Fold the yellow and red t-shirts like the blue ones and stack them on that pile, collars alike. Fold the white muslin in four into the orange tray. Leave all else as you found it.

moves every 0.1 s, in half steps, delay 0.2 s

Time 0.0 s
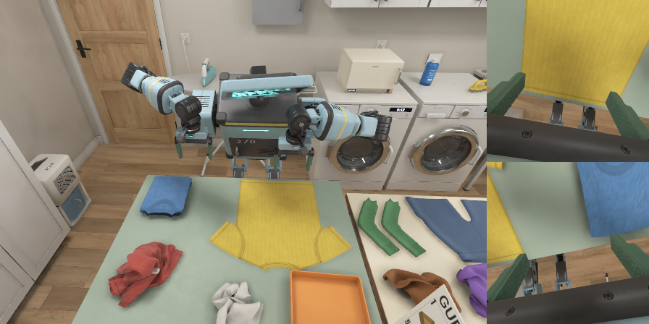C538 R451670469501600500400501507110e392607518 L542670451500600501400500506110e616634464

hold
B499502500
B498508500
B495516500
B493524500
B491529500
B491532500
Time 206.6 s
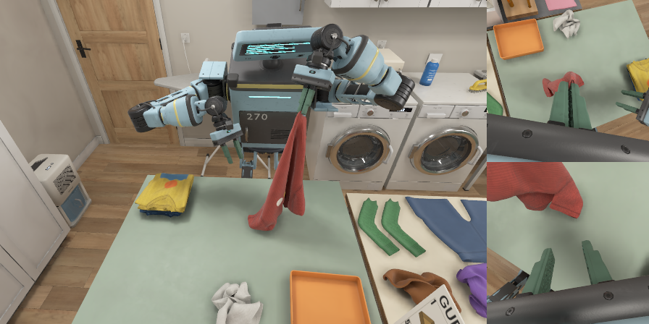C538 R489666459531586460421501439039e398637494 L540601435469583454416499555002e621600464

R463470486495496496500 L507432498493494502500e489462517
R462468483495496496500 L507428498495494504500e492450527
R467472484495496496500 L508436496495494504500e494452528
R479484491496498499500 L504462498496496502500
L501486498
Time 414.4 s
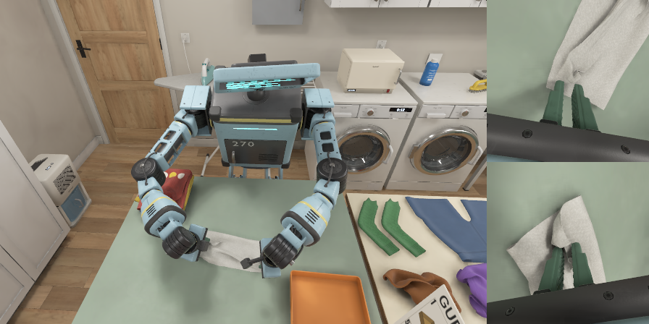C538 R462716403524579556529439574013e411665439 L510716382480590539496459591013e569653419

hold
R500500500
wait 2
R500502500486500502500 L500502500490500500500
R502502501474500505503 L499502502483502499500
R502502501469502507500 L500502503480502500500
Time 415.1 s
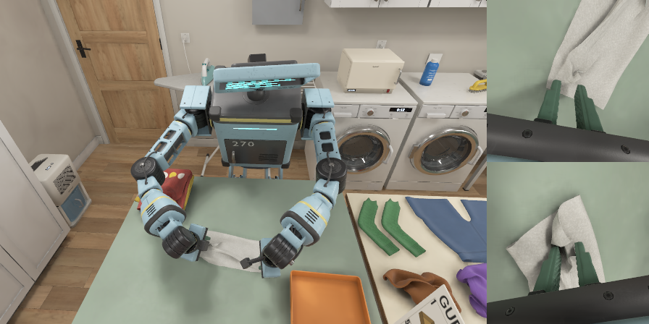C538 R462716403524579556529439574020e412665439 L510716382480590539496459591020e568653419

R502502501469504507500 L500502503480502500503
R502502501469504507500 L500504500480502500500
R502502501469502507500 L500502500483502499500e523480500
R500502500469502507500 L500502500483500499500
R500502500469502507503 L499502502480500500500
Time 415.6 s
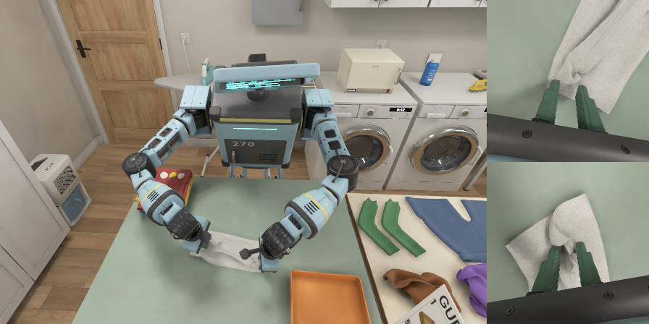C538 R463716403520592532534462586023e402663444 L510717382482595523497476597023e578649419

R502502501469502507500e477490517 L499502502480502500500
R500502500472502506500 L500504500483502499500
R491502488482500504500 L502502491487502500500
R484504475 L505502481
R480502467497498500500 L505500474497502500500
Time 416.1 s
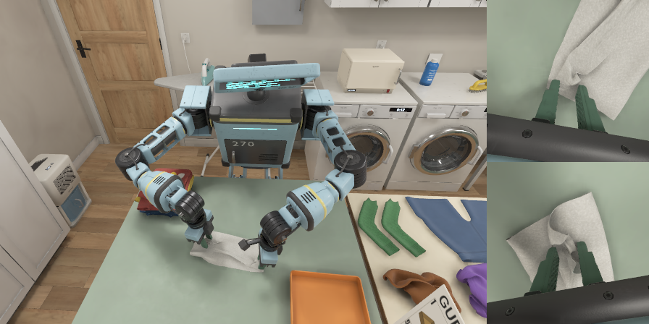C538 R463717404515599505537490592026e395661449 L510717382483598507498493600023e583645419

R478500466497498500500 L502500474497502500500
R477500467497498500500 L501500476497502500500
R479502468497498500500 L503502477497502500500
R480502467497498500500 L503502477497502500500
R480498467497496500500 L504498478497502500500
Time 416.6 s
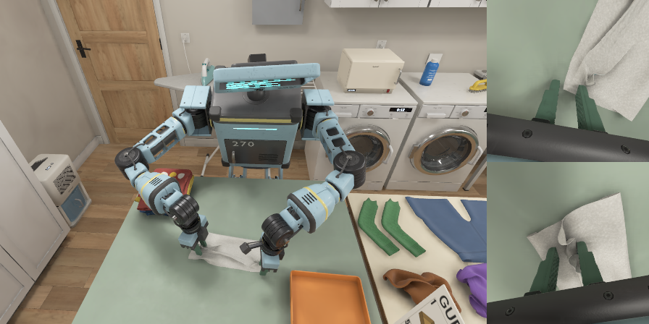C538 R458717396514599501536494593026e395661449 L511717376482598503499497600023e581646419

R486484476494488501500 L503484487496502499500
R491468488492480501500e496480499 L502468497496504499500
R493460492492476501500e493474499 L503458502494504501500
R493462492493478502500 L505462504494504501500e514470501
R496478495496486502500 L503478502
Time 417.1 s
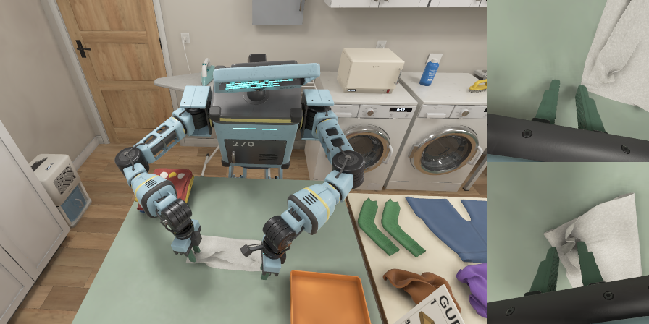C538 R454714389514599498527498596026e395659448 L511714372483598500502500600023e581645419

hold
L500502500
R500500500
hold
hold
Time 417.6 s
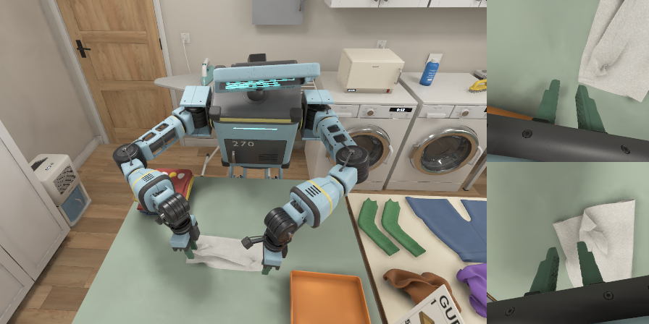C538 R453709388514599496516502599026e395656448 L512709372482598498504503600023e583641419

hold
hold
hold
R508500526498498503493 L487500533496504495496
R516500551495498509487 L476500567494510488491
R521500564494498511500 L469498582493512487500
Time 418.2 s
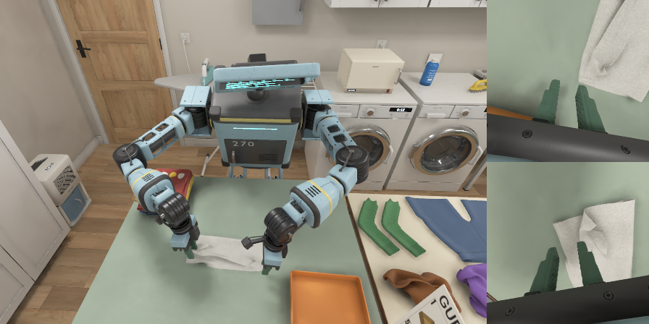C538 R453709388513599495517502599026e395656448 L512709373483598498504503600022e583641419

R521502564495496509500 L472502579494512488500e484474501
R518516565 L477518576e483484499
R516528561 L480528568
R509520540 L488520541500500500500
hold
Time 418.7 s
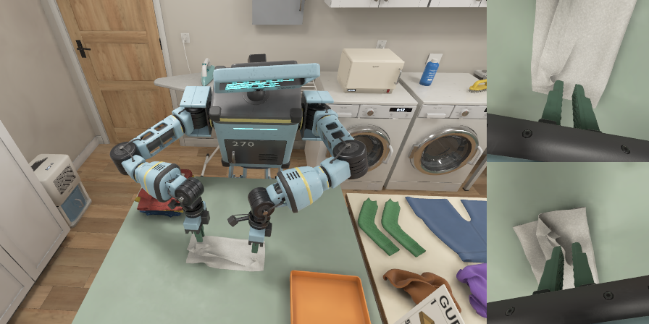C538 R458711405506599492514507599013e391656451 L505712394492600494513507599014e580636419

hold
hold
R500508497 L500508500
R500516497 L500516500
R498520496 L500520500
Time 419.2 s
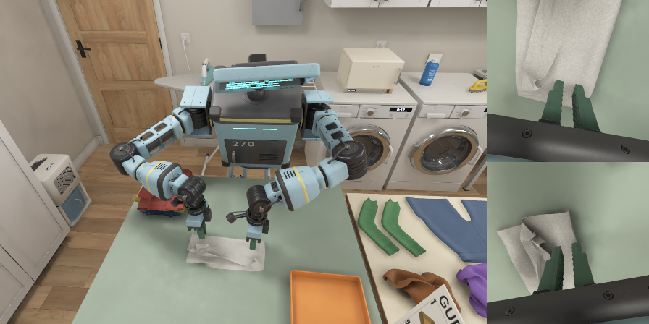C538 R459713408506599492514507599013e390658453 L504713397492600494513507599014e580636419

R496520495 L500518500
R498520496 L500518500
R500518497 L500518500
R500510497 L500512500
hold
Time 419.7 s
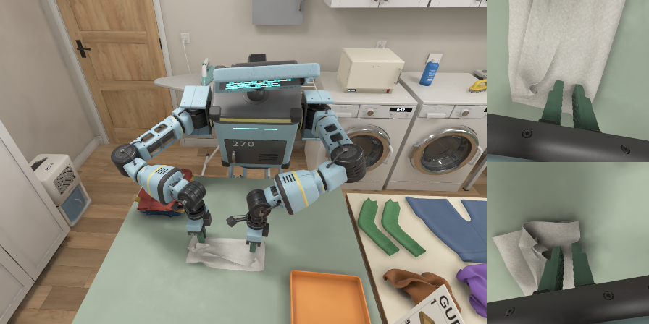C538 R458718407507599492514507599013e390660453 L504718397492600494513507599014e579639419

hold
R499502494502500501508 L501502496500502500507
R499502492502500501515 L499502492501502498515
R497502490 L500502490503500500500
R497502490501500498508e502494497 L498502493503500500508
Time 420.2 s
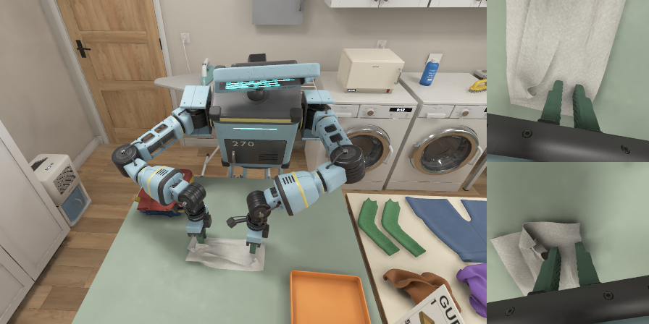C538 R458719406506600493514506599027e391661453 L504719397492600494514507599023e579640419

R497504490 L497502490
R497504490503500500508 L497502490500500500508
R497504490 L500502490502500501500
R497504490502500501508 L500502490502500501508
R499504489 L499502489
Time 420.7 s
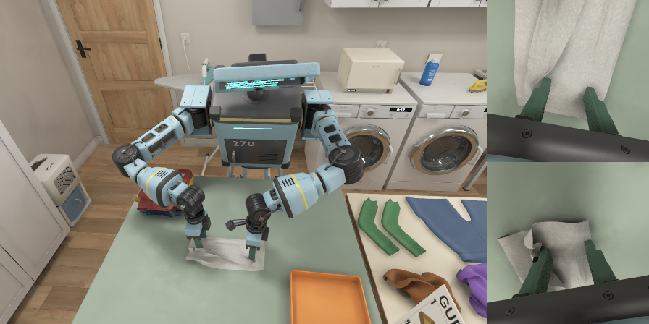C538 R458719404507600495514504599045e392660452 L503719394492600496514505599045e578641419

R497504490500500500507 L497502490501500498507
R497504490 L499502489
R497504490501500498500 L499502492
L501502493500500500500
hold
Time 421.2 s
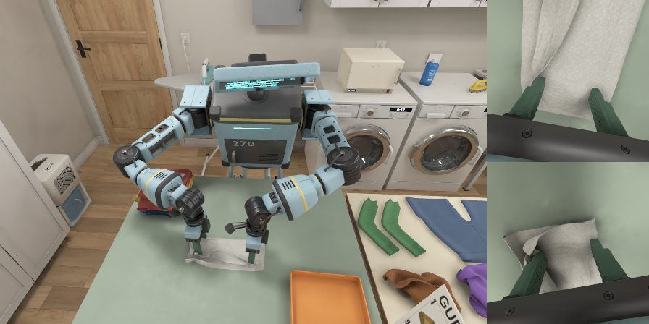C538 R458719402507600496513503599060e393660451 L503719392493600498514503599060e577642419

hold
hold
R498502493499500502509 L499502494500500500508
R497504490499500502517 L497502490500500500517
R497504488 L499502489
R497504490500500500509 L499502492500500500508
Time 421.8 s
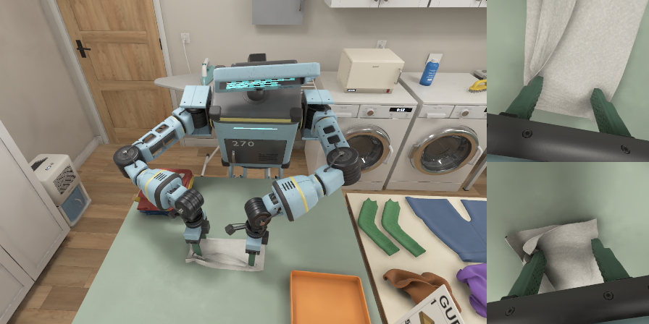C538 R457719401507600496513503599069e393660450 L503719391493600498514503599073e576642419

R499504489500502500500 L497502490
R497504490500502500508 L497502490500500500508
R497504488500500500500 L499502489
R497504490500500500508 L499502489500500500508
R499504489 L499502489
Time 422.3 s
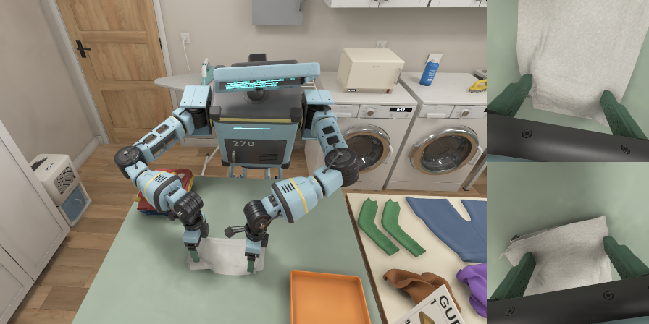C538 R457719398507600497514502599093e394660449 L502719389493600498514503599093e575643419

R497504490498500499508 L499502489500500500508
R497504488 L499502489
R497504490500500500500 L497502490500500500500
L498502493
hold
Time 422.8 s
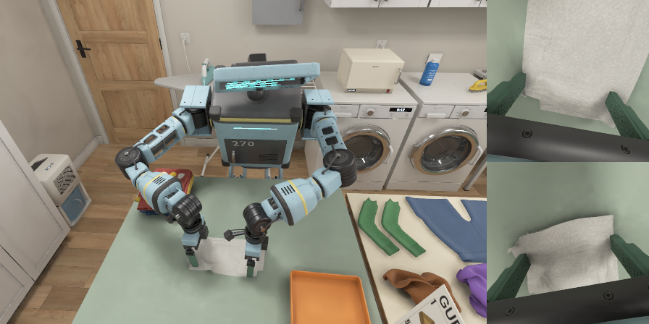C538 R457719396507600498514501599109e395660448 L502719386493600499514502599109e574644419

L501502498
hold
R498502496 L500500497
R498492496 L500490497e500488500
R500482497497500500490 L500480500500500500490e498482499
R501482498497500500490 L499484502500500500481
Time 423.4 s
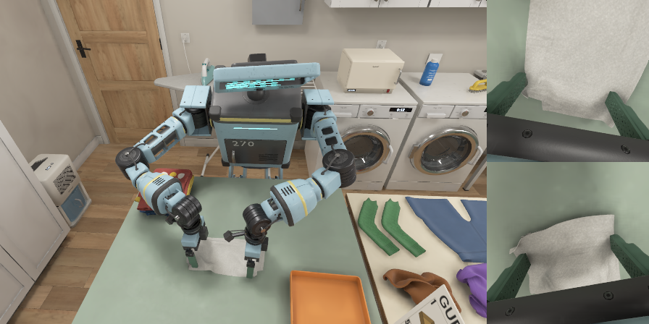C538 R456719395507600498514501599109e396660448 L502719385493600499514502599109e573644419

R500492500500500500462 L500494503500500500468
L499498504
R500500497503500500465 L499498504503500500474
hold
R501498498500500500474 L499500504502500501475
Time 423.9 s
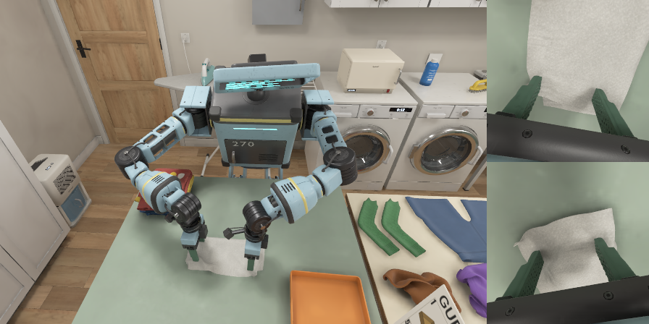C538 R456716395507600498514501599063e396659448 L502716386493600499514502599063e574641419

R501498498500500500500
R501500498502500501490 L499500504501500498490
R500506500 L499506504
R499512502500500500495 L498512506500500500495
R500516503 L498516509
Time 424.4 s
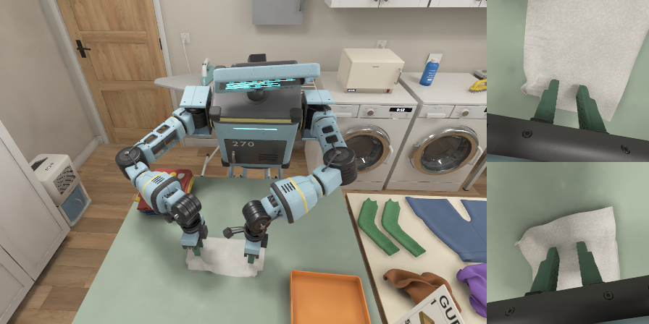C538 R457716395507600499514500599025e396659447 L502716387493600501514500599025e574641419

R500514503 L498516509
R501510506 L501510508
R501504508 L501502511
R501500511 L501498511
R502500514e495494504 L501500511
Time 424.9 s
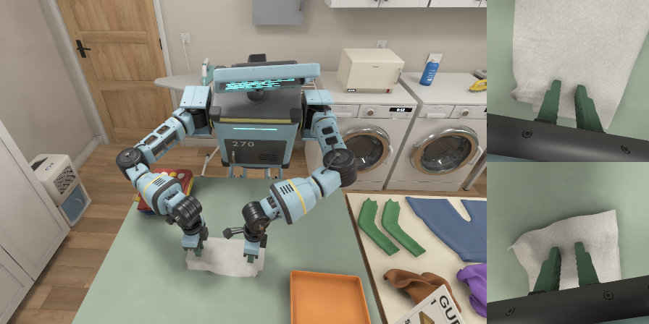C538 R457719395507600499514500599020e396660448 L502719389493600501514500599020e574643419

R503500512 L503500512
R501500511 L503500512
R501502511 L501500511
R501500511 L501500511
hold
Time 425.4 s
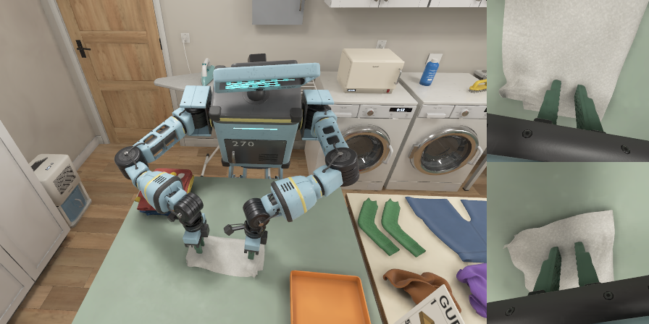C538 R457719399507600499514500599020e395660449 L502719393493600501514500599020e575642419

hold
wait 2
L499502502
L500504503
L502504504
L504502508
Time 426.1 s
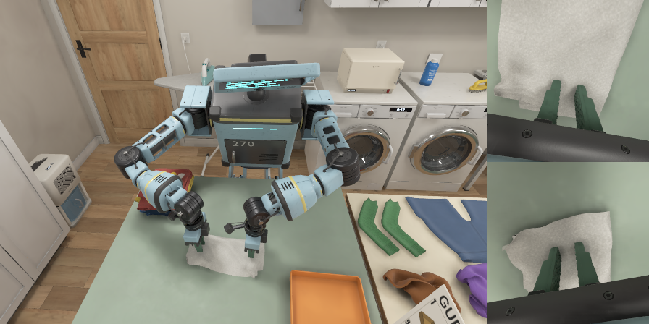C538 R457719400507600499514500599020e394660449 L502719394493600501514500599020e576642419

L504502511
R500500503 L504502511
L504502511
L504502511
L504502511
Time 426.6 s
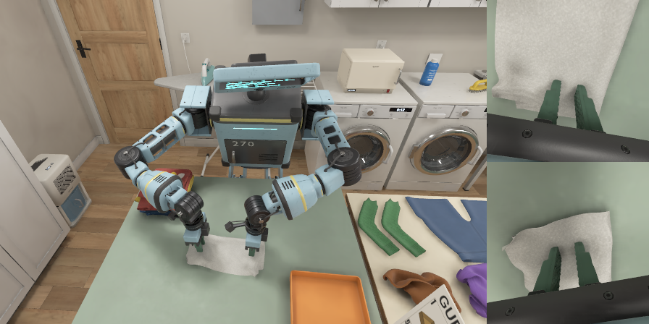C538 R457719400507600499514500599020e394660449 L503719396493600501514500599020e577642419

L504502511e503494500
L504502511e503494500
L504502511e503498500
Le504498501
hold
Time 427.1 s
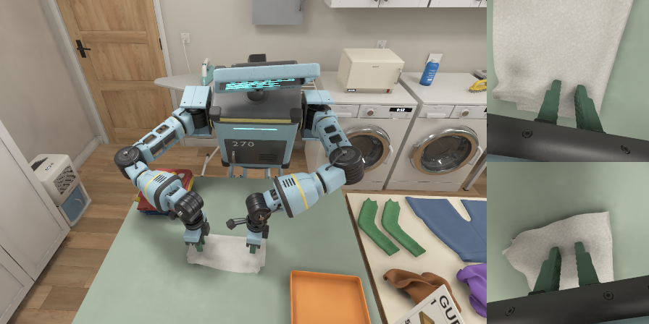C538 R457719400507600499514500599020e394660449 L504719398493600501514500599020e579641419

hold
hold
hold
R493472502 L500478500
R483446502501500498503 L500456500500498500506
R478446503 L496458499499488502500
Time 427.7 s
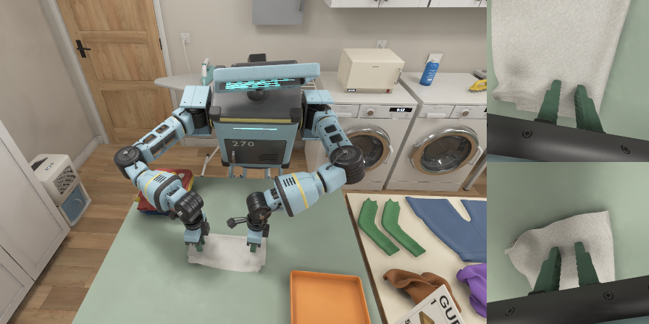C538 R457719400507600499514500599020e394660449 L504719399493600501514500599020e579641419

R477468507500498500503 L490480500500474500505
R477478507 L487490497500468500500
R474478505500500500503 L487492497497468500506e487486500
R475476506e483482515 L487492500497468500500e487484500
R477476507501500498503 L487490500499468502506e489486501
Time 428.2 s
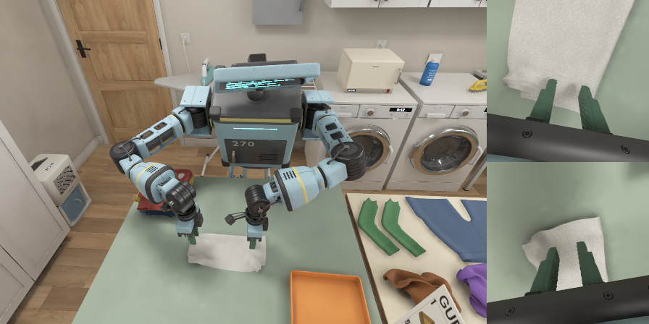C538 R452708401507600499513500599026e390655452 L503712399493600500498500600031e579637419

R475476506 L487488497499468502500
R474480508500500500503 L488492499498468499505
R475476506 L487492500497468500500
R475476506500500500503 L488492499499468502506
R477476507501500498500 L488490499499468502500
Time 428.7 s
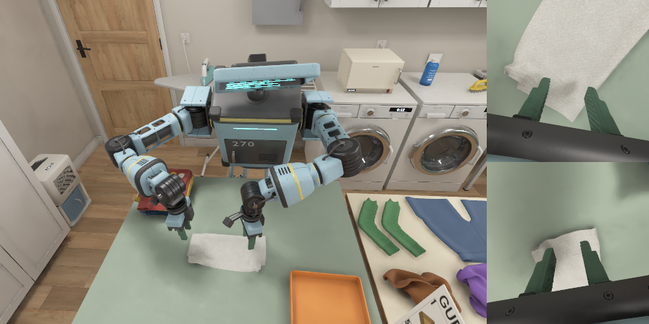C538 R445702403508600499513500599035e385652457 L499710399494600496468502595048e575633419

R475478506 L488490499497468500506
R475478506 L488490499497468500500e483488502
R475478506 L488492499499468502500e483488502
R479480504500498500500 L484498498499468502500e480492503
R482486504500498500503 L482506501499470502503
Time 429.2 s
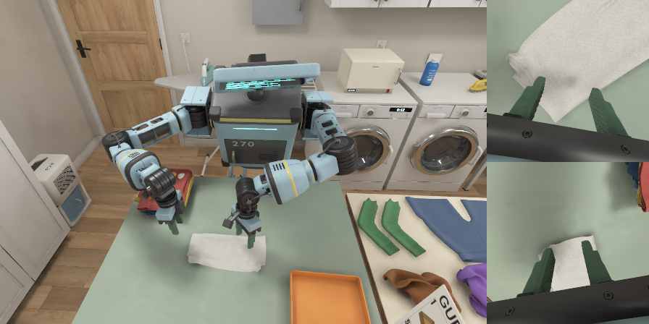C538 R439696405509600499513500599038e381649461 L496707399495600492442504581060e572631420

R480486503500498500500 L480506500498470503500
R482488504 L480508500498470503500
R482486504500498500500 L480506500498472503500
R482488504 L480506500498472503504
R480488503500498500500 L480506500498470503500
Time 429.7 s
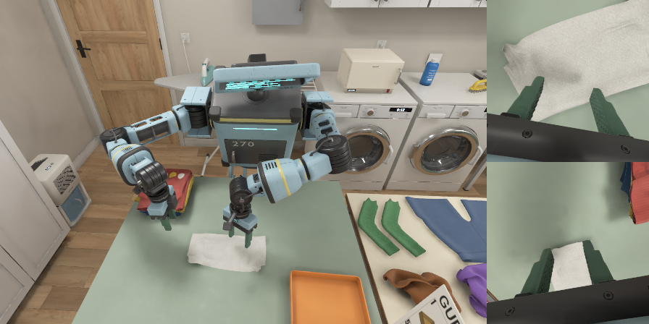C538 R433691406509600499511500599041e379647464 L491708398496599489421503561063e566631420

R483486502 L480508500498470503500e476498504
R483486502500498500500 L480508500498470503500
R482488504500498500500 L480506500496470505503
R482488504 L482508501498472503500
R482486504500498500500 L480506500498472503500
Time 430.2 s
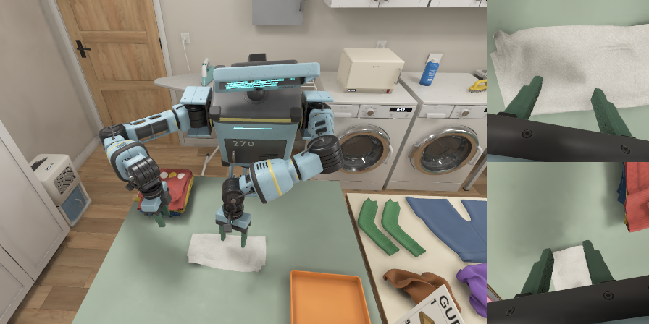C538 R429688407509600499510500600041e377646467 L486710398497599486407502536067e560631421

R482486504 L480506500498470503500
R482488504500498500500 L481506498498472503500
R489492501 L488504499499484502500
L496502499499494502503
L500500500
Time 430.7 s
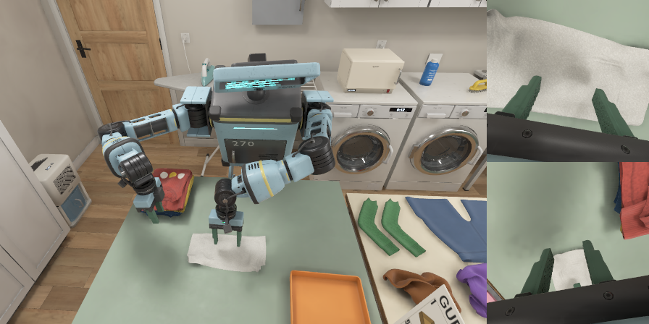C538 R424684408509600499508500600041e375645470 L481711398498599483401500510070e554633422

hold
hold
hold
L499518494e492504501
L499536492
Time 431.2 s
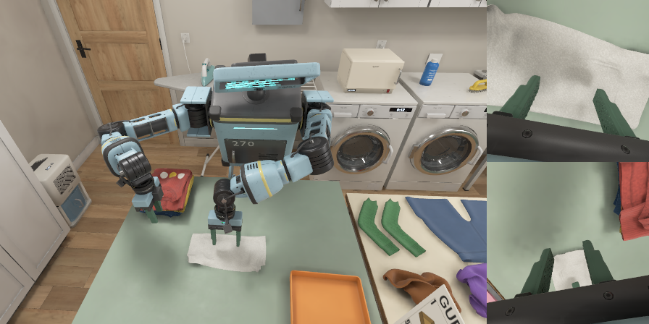C538 R423684408509600500508500600041e375645470 L480712398498598483400499507073e553633422

L499532494
L500520497
L501514498
L502514501
hold
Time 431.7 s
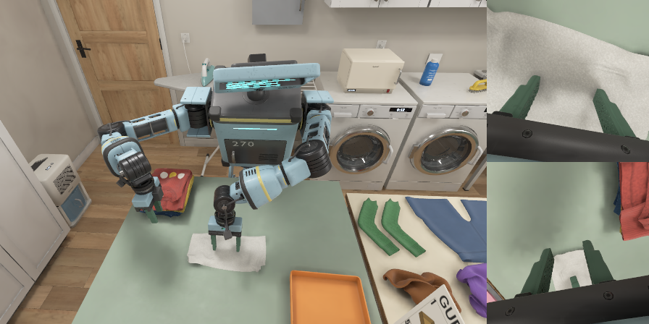C538 R423684408509600500508500600041e375645470 L480718397498598483400499508073e552636422

L500502500501500498497
hold
hold
hold
hold
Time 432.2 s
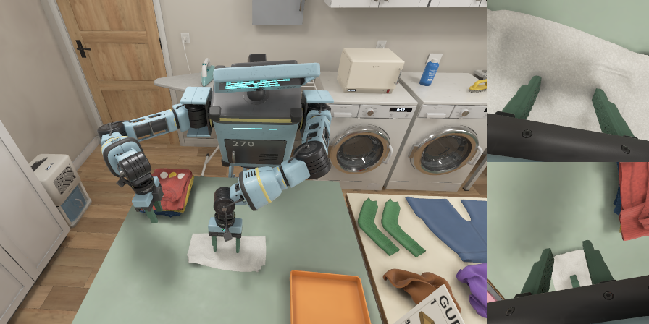C538 R423684408509600500508500600041e375645470 L480719397499599483400500507070e552637422

L500502500500500500492
hold
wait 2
L500502500498500499493
hold
hold
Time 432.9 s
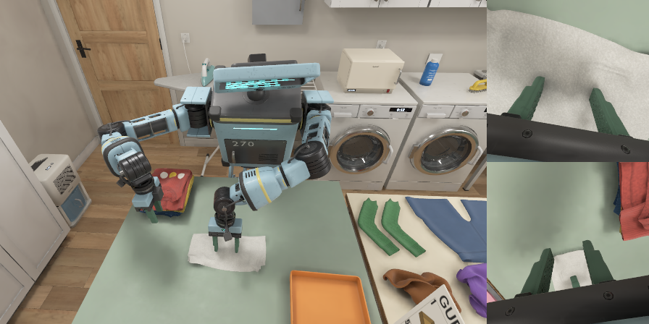C538 R423684408509600500508500600041e375645470 L480719397498599483400500507062e552637422

hold
L500502500500500500492
hold
L502502501500500500503
hold
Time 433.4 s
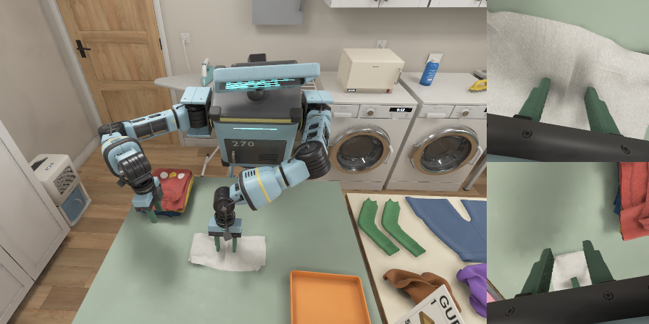C538 R423684408509600500508500600041e375645470 L480719397498598482400500507048e551637422

L500502500500502500490
L500502500500502500490
hold
hold
L501502498501500498493
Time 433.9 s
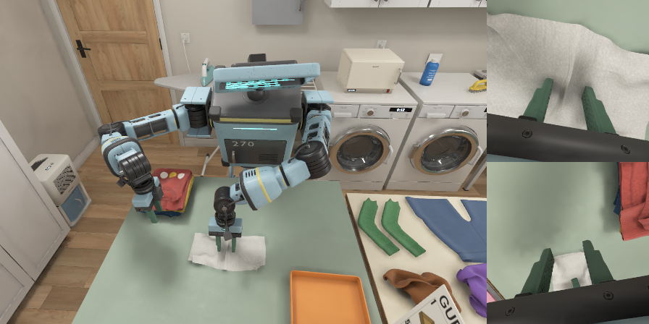C538 R423684408509600500508500600041e375645470 L480719397498598482400500508041e552637422

hold
hold
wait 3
L500500500500498500509
hold
hold
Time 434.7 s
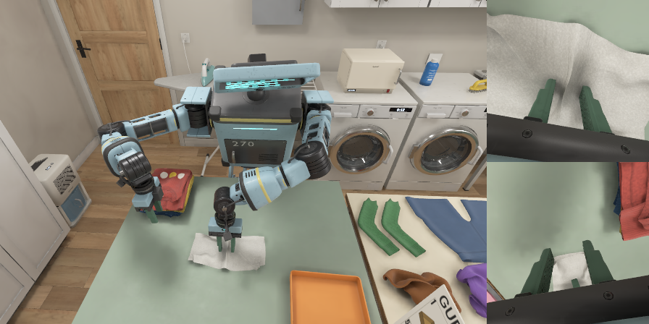C538 R423684408509600500508500600041e375645470 L480719397498599483400500508034e552637422

hold
L498502499500500500508
hold
hold
hold
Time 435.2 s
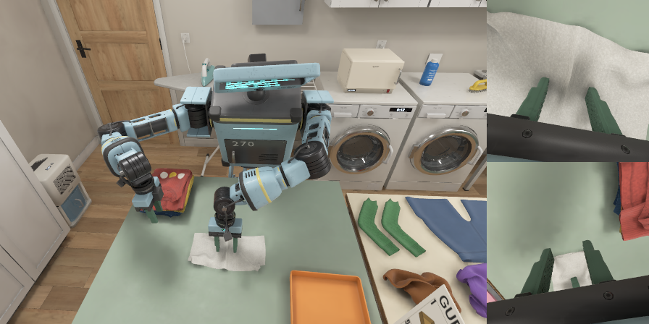C538 R423684408509600500508500600041e375645470 L480719397499599483400500507051e552637422

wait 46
L500502500500500500507
hold
hold
hold
L500500500500500500507
hold
hold
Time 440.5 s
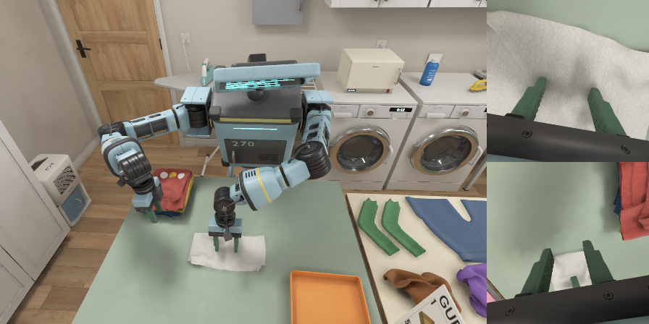C538 R423684408509600500508500600041e375645470 L480719397498599483400500507058e552638422

hold
L500502500498500499508
hold
hold
hold
hold
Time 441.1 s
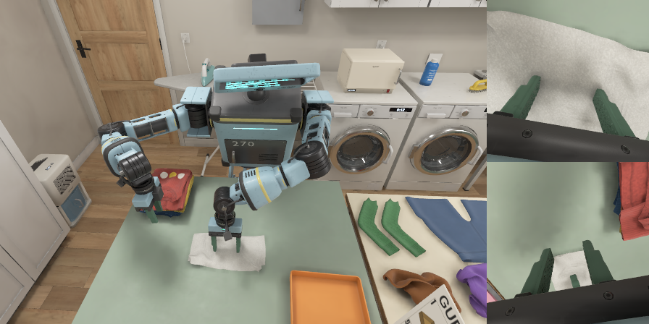C538 R423684408509600500508500600041e375645470 L480719397499598482400500507072e551637422

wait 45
L498494499
L497482500
L494470501
L494466501
L497474500
L500488500
hold
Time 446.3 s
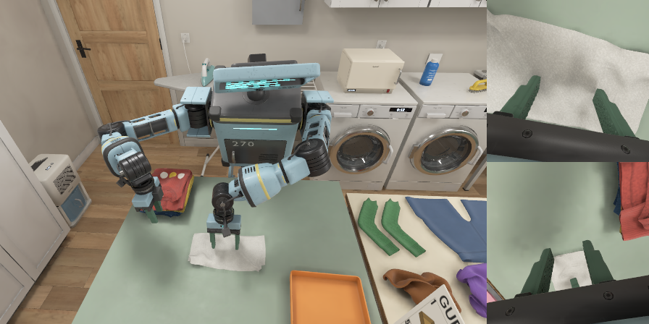C538 R423684408509600500508500600041e375645470 L479714397499598482400500507073e551635422

hold
hold
B500495500
B500487500
B500479500
R493502499500500500500 B500473500
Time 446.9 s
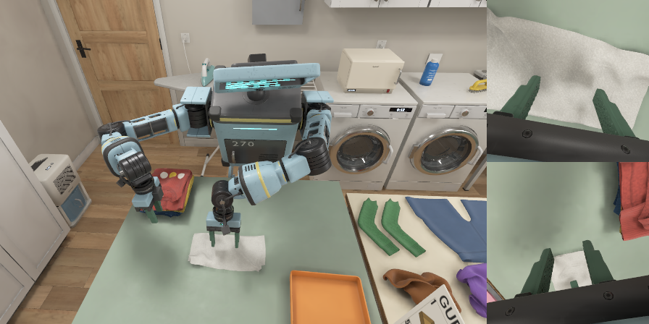C538 R423684408509600500508500600041e375645470 L479712397499598482400500507073e551634422

B500471500
R500500500 B500474500
L501500498 B500479500
B500487500
hold
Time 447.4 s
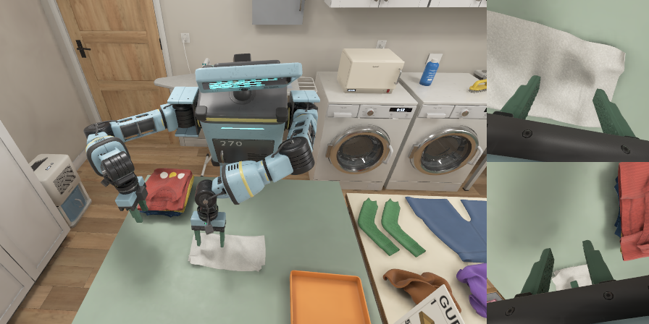C538 R409684408509600500508500600041e362645471 L465713398499598482400500507073e538634423

hold
hold
hold
hold
hold
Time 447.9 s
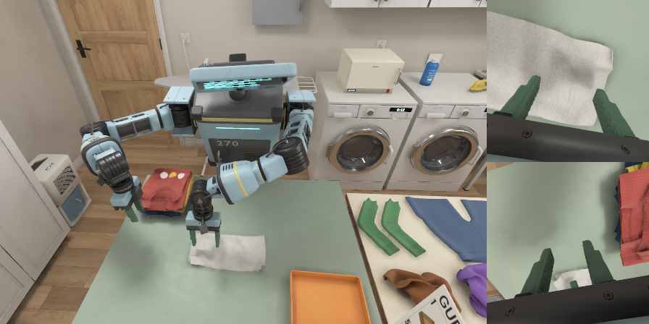C538 R407684409509600500508500600041e358645471 L462712398499598482400500507073e535634423

hold
hold
L465506503504500498480
L432510506506500495500
L445508508506500495500
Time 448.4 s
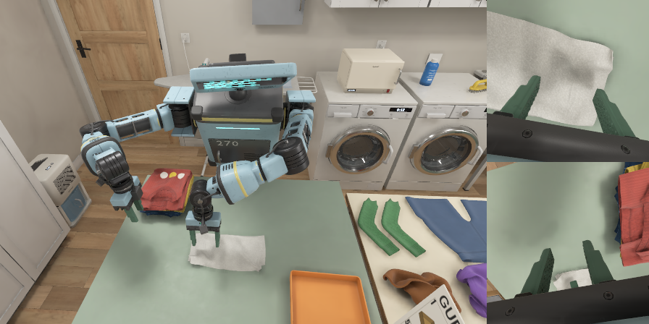C538 R406684409509600500508500600041e358645471 L462713398499598482400500507073e535634423

L480502503
hold
hold
hold
hold
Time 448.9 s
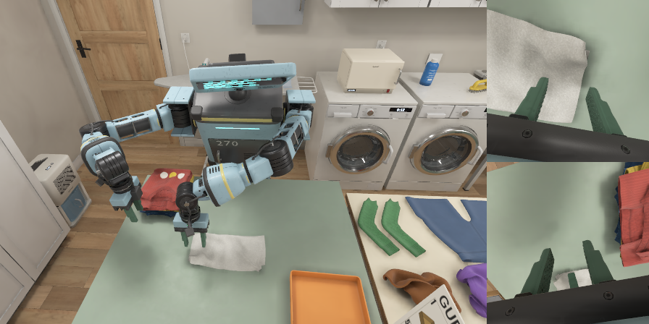C538 R406684409509600500508500600041e358645471 L452714399501599486400502507053e524639427

hold
L500512500500500500494
L497526500
L497526500
L497516500
